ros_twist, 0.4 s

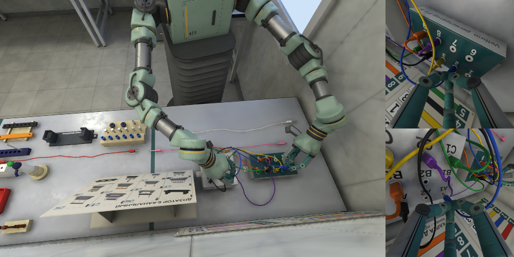R 713 -73 117, 35 52 -78, 43 65 63, 0, tips 0 -4 143, 7 5 144, -7 5 145. L 733 181 84, 39 -49 -78, -48 62 -63, 0, tips 0 3 146, 6 -5 147, -6 -5 147. Base. Camera 802 -242 777, -44 12 -89, 28 96 0

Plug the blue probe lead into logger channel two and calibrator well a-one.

right_twist: {linear: {x: 0.000, y: 0.001, z: -0.033}, angular: {x: 0.00, y: 0.00, z: 0.00}}
right_gripper: {position: 0.017}
right_thumb: {thumb_x: 0.000, thumb_y: 0.000, thumb_z: 0.000}
right_index: {index_x: 0.000, index_y: 0.000, index_z: 0.000}
right_middle: {middle_x: 0.000, middle_y: 0.000, middle_z: 0.000}
left_twist: {linear: {x: -0.002, y: 0.000, z: -0.040}, angular: {x: 0.00, y: 0.00, z: 0.00}}
left_gripper: {position: 0.032}
left_thumb: {thumb_x: 0.000, thumb_y: 0.000, thumb_z: 0.000}
left_index: {index_x: 0.000, index_y: 0.000, index_z: 0.000}
left_middle: {middle_x: 0.000, middle_y: 0.000, middle_z: 0.000}
cmd_vel: {linear: {x: 0.000, y: 0.000}, angular: {z: 0.000}}
